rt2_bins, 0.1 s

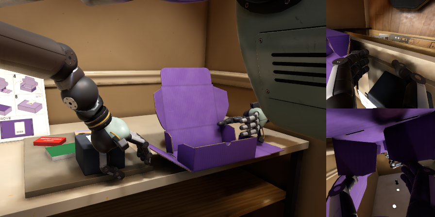R 570 -236 90, -5 99 -14, -99 -3 14, 97, tips 0 -58 145, 23 54 147, 0 57 147, -23 57 147. L 483 158 44, 13 -52 -84, -4 85 -53, 53, tips 0 36 145, 23 -35 146, 0 -35 147, -23 -35 146. Base. Camera -108 340 321, 89 -41 -20, -41 -91 2

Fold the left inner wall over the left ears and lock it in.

0 128 128 128 128 128 128 59 128 128 128 128 128 128 128 128 128 128 128 128 131 117 140 135 129 128 148 128 128 128 128 128 128 128 128 128 128 128 128 128 128 128
